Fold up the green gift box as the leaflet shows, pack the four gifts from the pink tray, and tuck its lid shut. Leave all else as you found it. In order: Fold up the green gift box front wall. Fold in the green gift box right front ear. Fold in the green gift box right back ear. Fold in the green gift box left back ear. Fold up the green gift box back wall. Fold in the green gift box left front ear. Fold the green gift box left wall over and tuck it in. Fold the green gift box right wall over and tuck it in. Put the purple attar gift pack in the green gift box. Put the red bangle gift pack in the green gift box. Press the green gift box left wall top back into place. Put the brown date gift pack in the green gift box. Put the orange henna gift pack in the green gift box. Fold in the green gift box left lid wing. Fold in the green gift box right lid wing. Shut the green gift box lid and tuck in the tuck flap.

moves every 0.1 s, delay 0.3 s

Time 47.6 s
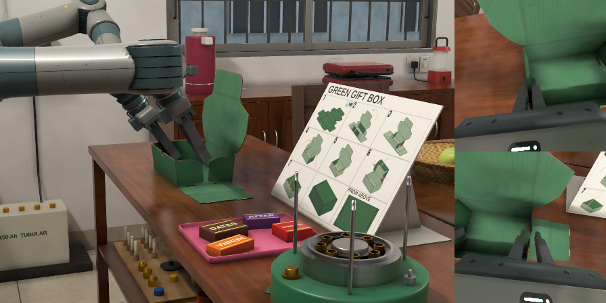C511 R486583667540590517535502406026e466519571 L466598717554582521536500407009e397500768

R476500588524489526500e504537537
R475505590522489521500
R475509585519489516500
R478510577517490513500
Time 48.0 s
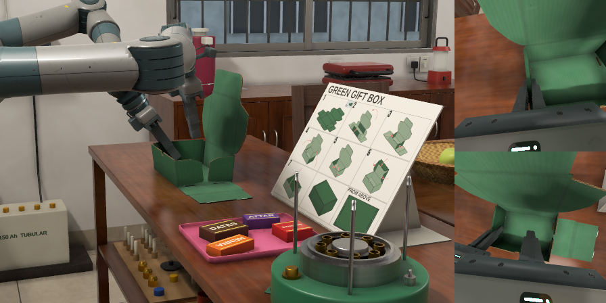C511 R479576689507592539539533414000e467524578 L466598717554582521536500407009e397499768

R483515558513492509500
R488521539509495506500
R493523521
R496522510
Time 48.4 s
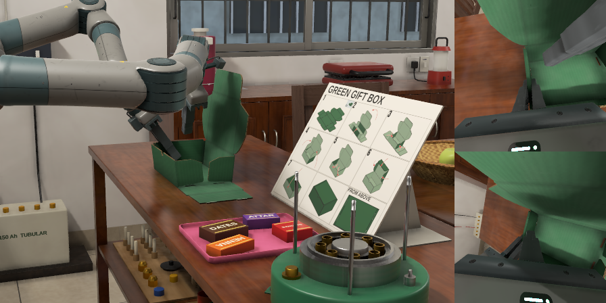C511 R472579714487582555541555427000e466536594 L466598717554582521535500407009e397500768

R498518504e498511503
R499515502e499505503
Re499505502
R499513501 L499508500500501501509
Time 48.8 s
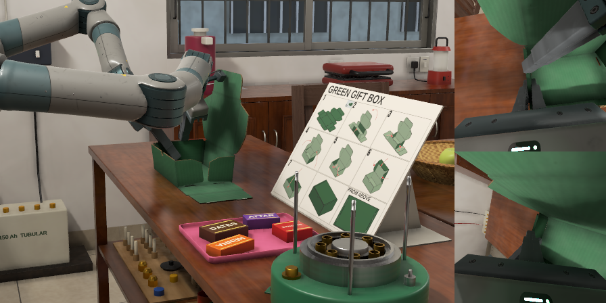C511 R470585719484580558541559431000e465542597 L466598717554582521535500406009e397500768

hold
hold
L500503501
hold
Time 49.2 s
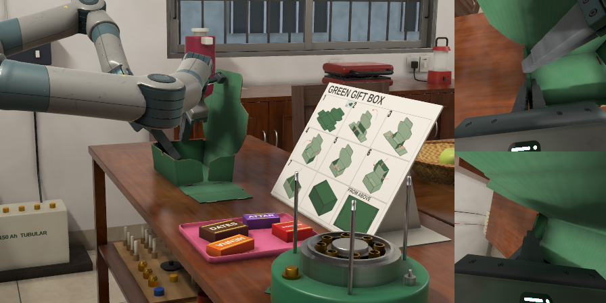C511 R470585719484579559541560431000e465542597 L465600717554582520535500406010e397501768

hold
hold
hold
hold
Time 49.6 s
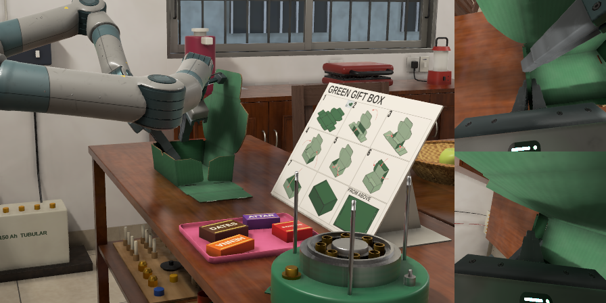C511 R470585719483579560541561431000e465542597 L465600717554582520535500406009e397501768

R499514500
R499515500 L500502501500500500516
hold
hold
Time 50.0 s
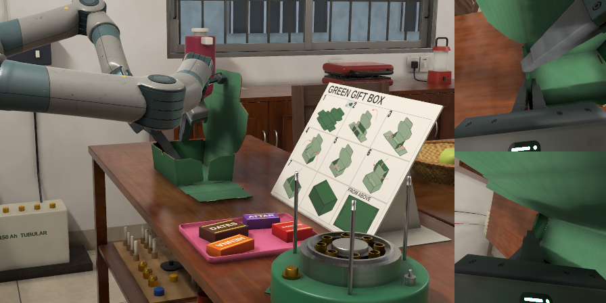C511 R470585719483579560541561432000e465542597 L465600717554582520535500406012e397501768

hold
hold
hold
hold
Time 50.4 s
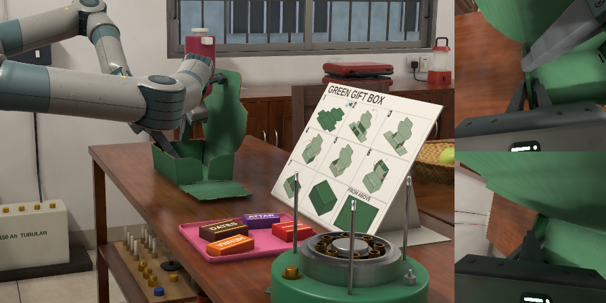C511 R470586719483578560540561432000e465543596 L465600717554582520535500406025e397501768

hold
R499514500
R499507499 L500500500
R500500499
R500492499
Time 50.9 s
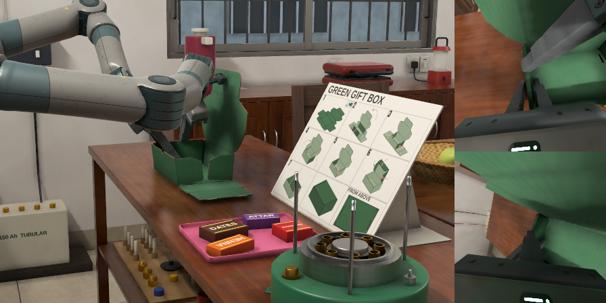C511 R470586719483578560540561432000e465543596 L465600717554582520535500406025e397501768

R499486499
R498485500
hold
hold
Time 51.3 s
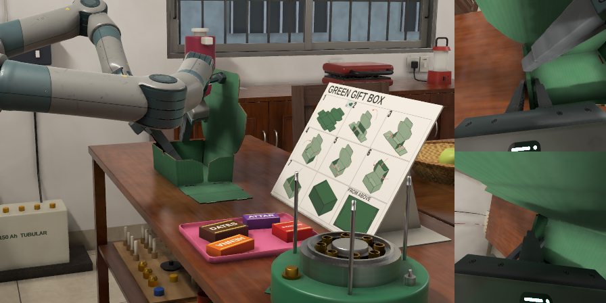C511 R471585719483579558541559431000e465541597 L466601717554582520535500406025e397501768

hold
hold
hold
hold
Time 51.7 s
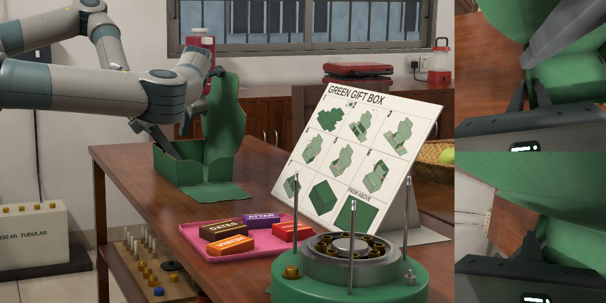C511 R470582719484580558541559430000e465539597 L466600717554582520535500406025e397501768

hold
R498499498
L498499499
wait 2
L499499500
hold
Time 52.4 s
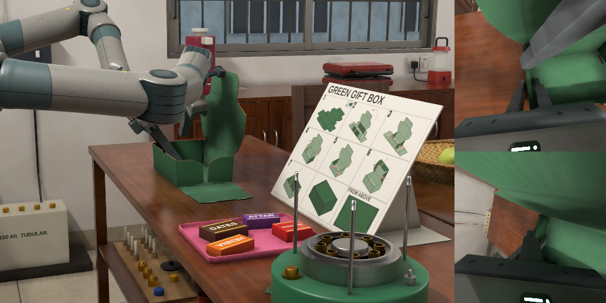C511 R470582719484580558541559430000e465539597 L465600717554582520535500406025e397501768

hold
R501498494499501499500 L499499499500500500474
R503496487498502498500
R507494473495503496500
R511491459492505493500e504479474 L500499499
R517487441489507491500e504471462
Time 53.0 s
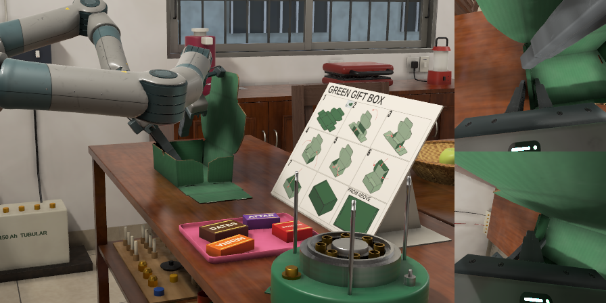C511 R470582718485580558541558430000e466539596 L465600717554582520535500406010e397501769

R521485427486509489500e503465454 L500500499
R524487413483509489500e500466449 L499502499
R527492405480508491500e497467449 L499504500
R529500399477506495500 L499506500
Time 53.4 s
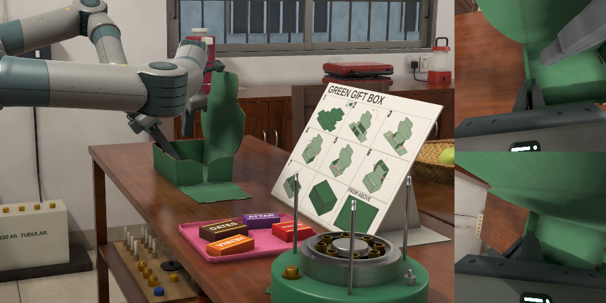C511 R474579705494586551541549423000e467531585 L465600717554582520535500406009e397501768

R530507396474504498500 L499508500
R530512396473502501500
R531516398474501502500e494492468
R530524407479501503500e493500466
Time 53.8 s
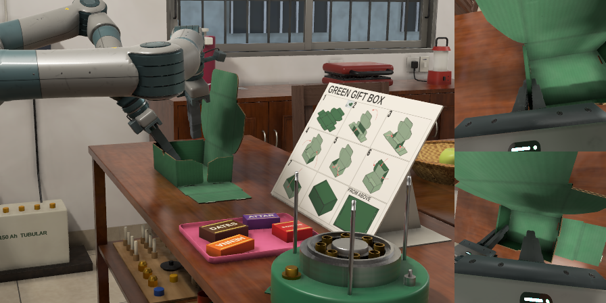C511 R483577675506594532537528411000e466522568 L465600717554582520535500406009e397501769

R528533417485501504500e493509467
R526542430490501505500e493518470
R523546443494500504500e494520476
R515545462496500503500e496521484
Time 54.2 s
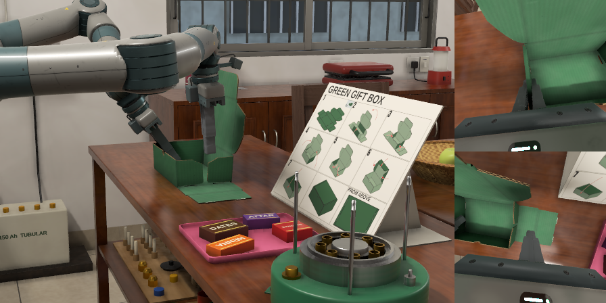C511 R493583644505600507535505407000e463521557 L465600717554582520535500406009e397501768

R508540479
R503533492
R500524498
R499515502
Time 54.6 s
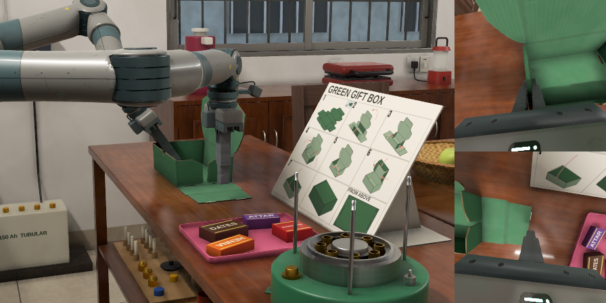C511 R499597626500600501535500406000e461527550 L465600717554582520535500406009e397501768

R498507505
R497502508
R496500510
R496500510
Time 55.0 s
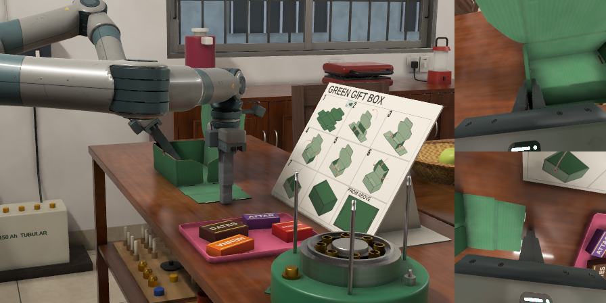C511 R500605625500600500535500406000e461530550 L465600717554582520535500406009e397501768

R496500509501500500500
R497497506502500501500
R498494505505500502500
R498489505512500504500
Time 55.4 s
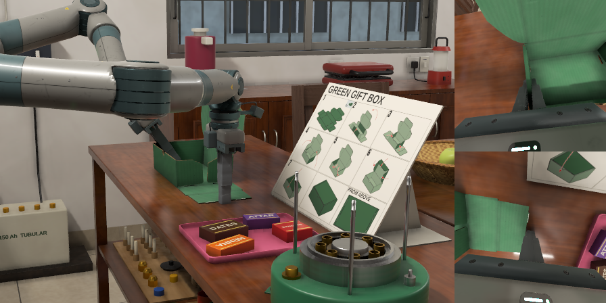C511 R499605628500600499535499406000e462530552 L465600717554582520535500406009e397501768

R497486505518500507500
R497485506524500509500
R497486507526500510500
R496488510528500510500
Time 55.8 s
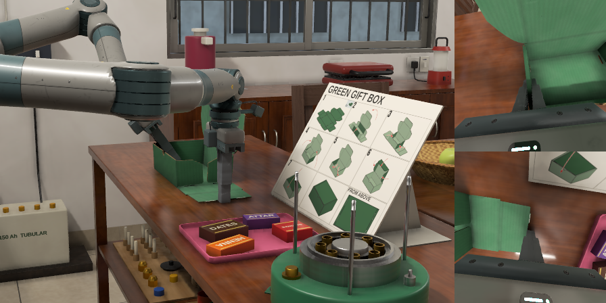C511 R499603628498600506535506406000e461531548 L465600717554582521535501406009e397501768

R495489514528500510500e487519475
R492490521527500509500
R489490528523500508500
R486487535 L499508499
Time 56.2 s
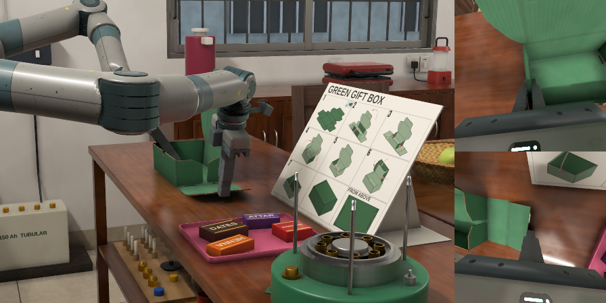C511 R498600629488594533533535412000e456537538 L465600717554582521535501406009e397501769

R486481534505501500500
R485473533495502494500
R485469531487503489500
R485469532481503486500
